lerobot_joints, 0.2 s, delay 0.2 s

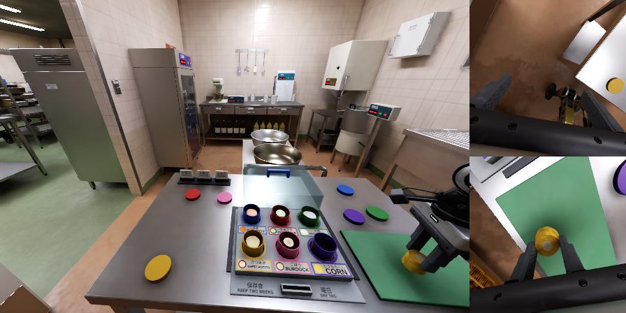R joints 80 96 -80 118 -89 90 -46, 315 -432 77, 0 0 -100, 93 -38 0, 36. L joints 111 94 -79 118 -81 113 41, 307 428 219, 14 4 -99, 26 -96 -1, 110. Torso joints 376. Base. Camera 131 -6 429, 89 -6 -45, -7 -100 0
{"right_j1.pos": 80.2, "right_j2.pos": 95.8, "right_j3.pos": -79.5, "right_j4.pos": 117.5, "right_j5.pos": -89.0, "right_j6.pos": 90.4, "right_j7.pos": -45.9, "right_grip.pos": 33, "left_j1.pos": 110.8, "left_j2.pos": 93.7, "left_j3.pos": -78.8, "left_j4.pos": 118.2, "left_j5.pos": -81.3, "left_j6.pos": 112.7, "left_j7.pos": 40.7, "left_grip.pos": 100, "t1.pos": 375.7, "forward.pos": 0.0, "left.pos": 0.0, "turn_left.pos": 0.0}

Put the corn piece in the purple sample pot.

{"right_j1.pos": 82.0, "right_j2.pos": 81.4, "right_j3.pos": -76.0, "right_j4.pos": 121.8, "right_j5.pos": -87.9, "right_j6.pos": 96.0, "right_j7.pos": -27.4, "right_grip.pos": 32, "left_j1.pos": 110.4, "left_j2.pos": 94.2, "left_j3.pos": -79.2, "left_j4.pos": 118.7, "left_j5.pos": -81.6, "left_j6.pos": 111.8, "left_j7.pos": 40.5, "left_grip.pos": 100, "t1.pos": 380.4, "forward.pos": 0.0, "left.pos": 0.0, "turn_left.pos": 0.0}
